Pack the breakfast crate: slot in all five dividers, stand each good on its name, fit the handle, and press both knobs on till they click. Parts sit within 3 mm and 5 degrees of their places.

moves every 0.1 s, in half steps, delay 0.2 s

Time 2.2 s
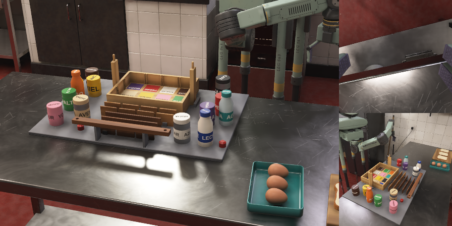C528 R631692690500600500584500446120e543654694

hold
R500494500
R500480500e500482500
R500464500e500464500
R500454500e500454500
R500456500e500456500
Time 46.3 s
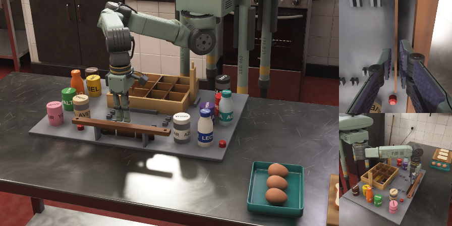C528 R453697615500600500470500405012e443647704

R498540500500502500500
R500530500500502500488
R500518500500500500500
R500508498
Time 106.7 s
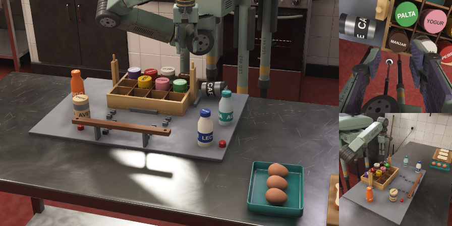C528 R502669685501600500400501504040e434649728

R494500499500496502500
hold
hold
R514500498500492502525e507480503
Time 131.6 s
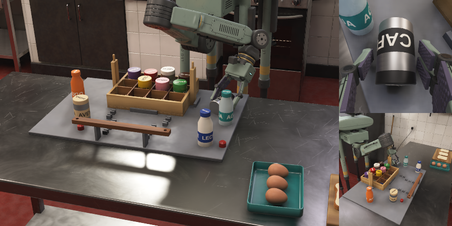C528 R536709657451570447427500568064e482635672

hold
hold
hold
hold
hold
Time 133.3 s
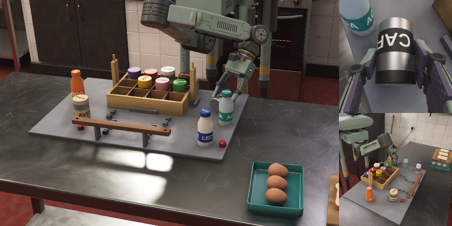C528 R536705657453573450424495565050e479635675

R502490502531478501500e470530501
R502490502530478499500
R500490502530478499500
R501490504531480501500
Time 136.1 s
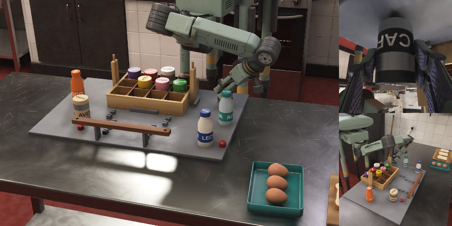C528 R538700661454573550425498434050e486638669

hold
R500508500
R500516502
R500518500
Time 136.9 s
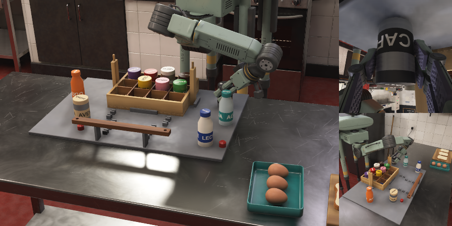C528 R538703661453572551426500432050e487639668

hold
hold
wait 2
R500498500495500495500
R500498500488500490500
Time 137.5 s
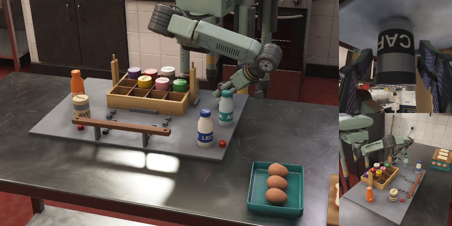C528 R538704661453572551426500432065e487640668

R498494502481498483500e461494523
R498492502476500478500e444508526
R498492500475500476500e436520526
R498492500473500476500e434526526
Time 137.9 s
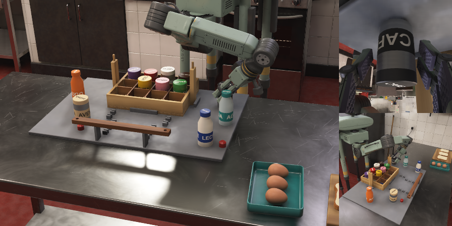C528 R538703661458579545427500432065e482638670

R498492500473500476500e437518532
R498492502473500476500
R498490502473500474500
R498490500475500476500
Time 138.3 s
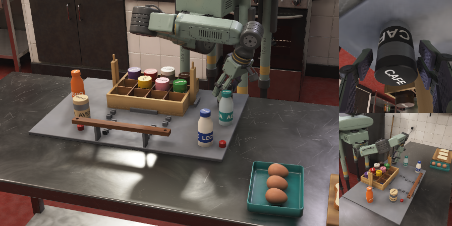C528 R537701661474593527427500432065e469642676

R498492500478500478500
R498494502478500480500
R498494502483500485500
R498496500490500492500
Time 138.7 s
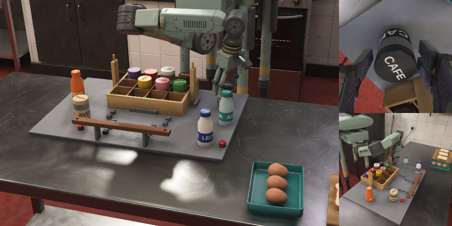C528 R537699662492599509427500432065e457644686

hold
R500500500500500498500
hold
R500500500
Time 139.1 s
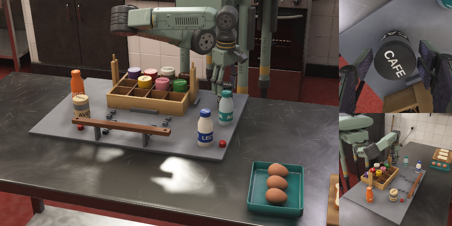C528 R536698662499600500427500432065e452646691

R500500500500500500478
hold
hold
R500502500
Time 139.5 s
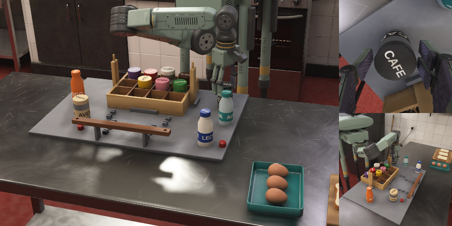C528 R537698662500600500427500432065e451646691

hold
hold
hold
hold
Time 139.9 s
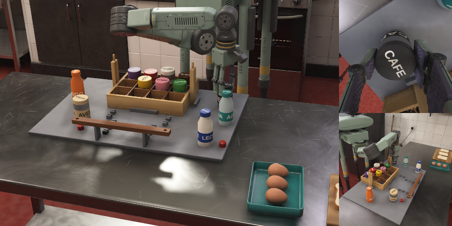C528 R537698662500600500427500432051e451646691

R500502500500500500490
hold
hold
hold
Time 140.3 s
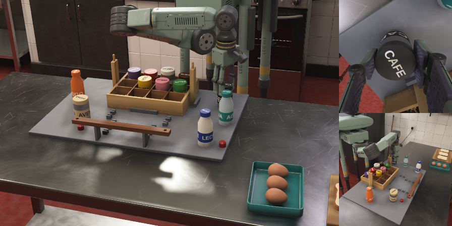C528 R536698662500600500427500432050e451646691

hold
R500480500
R498458498
R489442494500502500500
R473440487
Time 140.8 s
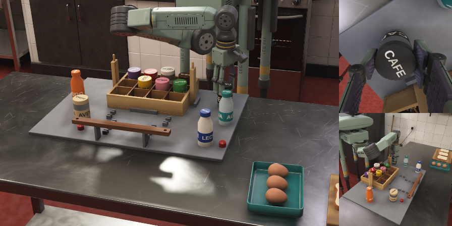C528 R537697662500600500427500432050e451646691

R447450475500504500500
R421460467500506502500
R405472468500510502500
R400478473500512500500
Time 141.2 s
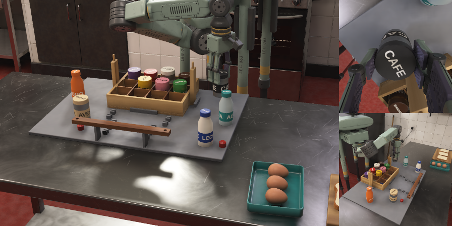C528 R530685659500600500426500433050e450643695

R397480482500512500500
R395482490500512502500
R397482502500512502500e477492573
R396482511500512502500e480486581
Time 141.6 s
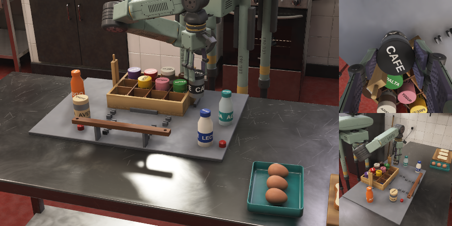C528 R509679653501600500421501439050e442647706

R400480522500512502500e481496577
R402482532500512502500e487488586
R403484540500512502500e490488591
R411486546500510500500e492500581
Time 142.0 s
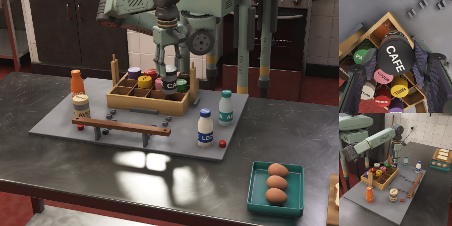C528 R486675655500600500415500447050e436647722

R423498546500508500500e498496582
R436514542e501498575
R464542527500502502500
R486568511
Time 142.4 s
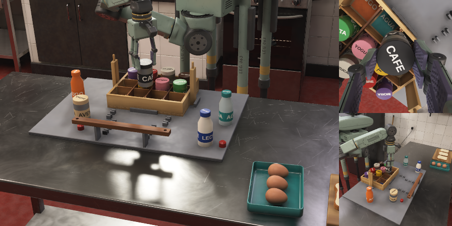C528 R467673664501600500411501454050e435646742

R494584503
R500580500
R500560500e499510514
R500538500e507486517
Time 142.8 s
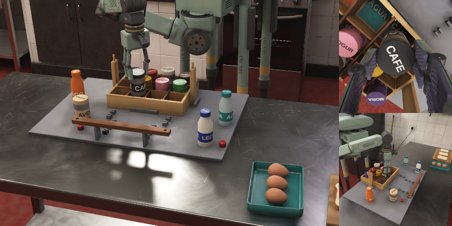C528 R462686667500600500411500454050e433652749

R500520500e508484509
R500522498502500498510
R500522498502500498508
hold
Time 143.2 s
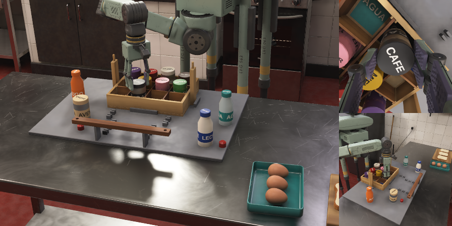C528 R462693668499600499411499454050e433651751

hold
hold
hold
R500480500500500500507
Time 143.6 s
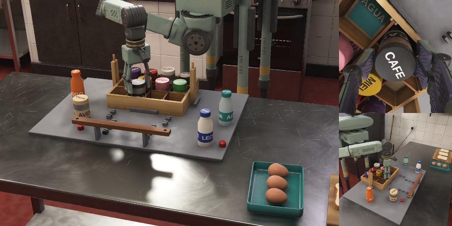C528 R462696668500600500411500454058e433652751

R500458500
R500440498
R493434495
R469444485500496500500
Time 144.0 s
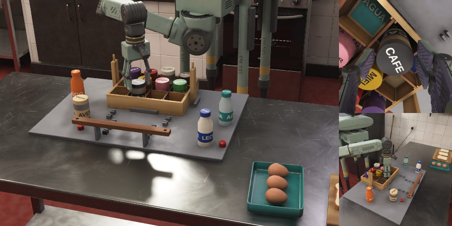C528 R462692668500600500411500454064e433650751

R442464472500492500500
R424486461500488500500
R411496457500486500500
R409502455500484502500
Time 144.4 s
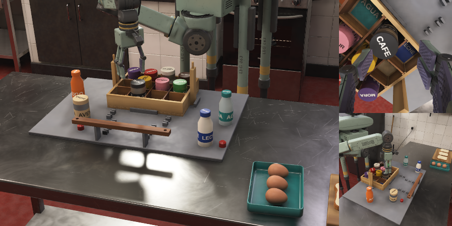C528 R455680664500600500412500452065e435646748

R408504453500482502500
R408508453500484502500
R409510455498484502500
R415518458498486502500
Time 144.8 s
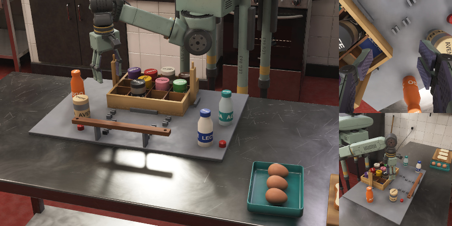C528 R436680654501600500419501442065e433649739

R429526464498490502500
R451530476498494502500
R476528488
R491518496
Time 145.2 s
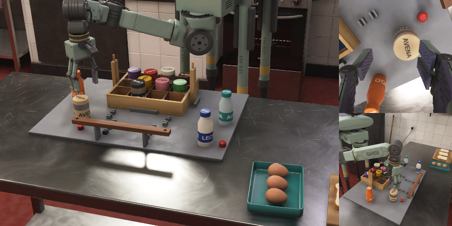C528 R418683645501600500425501434065e433652729

hold
hold
hold
R500528498e501492508
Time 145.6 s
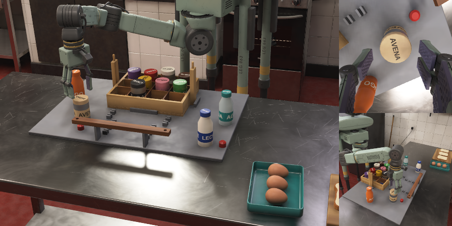C528 R415687644500600500426500433065e432654728

R500552498500500500478e499498514
R500544500
R500522500
R500508502
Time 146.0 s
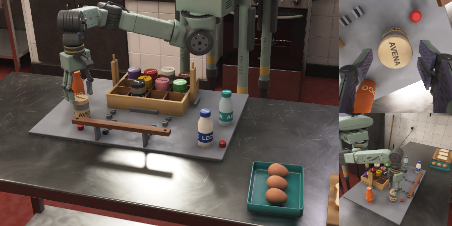C528 R415693644500600500426500433065e432654729

hold
hold
hold
hold
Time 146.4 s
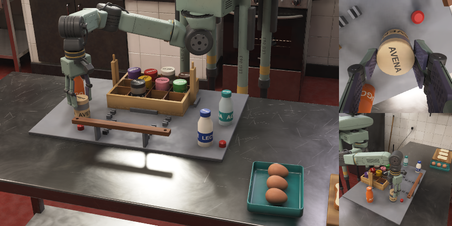C528 R415696644500600500426500433051e432655730

R500478500500500500490
R502454502
R516436507
R529436517
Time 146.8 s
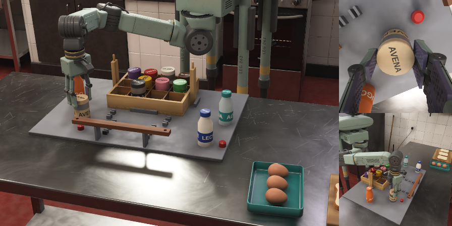C528 R415694644500600500426500433050e432654730

R553442533
R574452550
R581462565
R578468571
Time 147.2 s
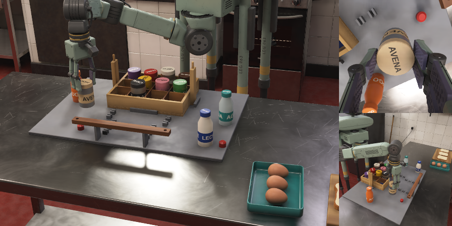C528 R421681648500600499426499433050e434648733

R573472578
R568472585
R559472591
R551476592
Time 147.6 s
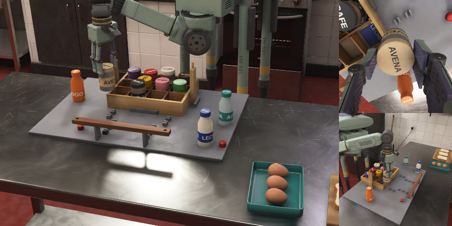C528 R438674663499600499426499433050e436643748

R540490586
R527510572
R516540546
R506568519
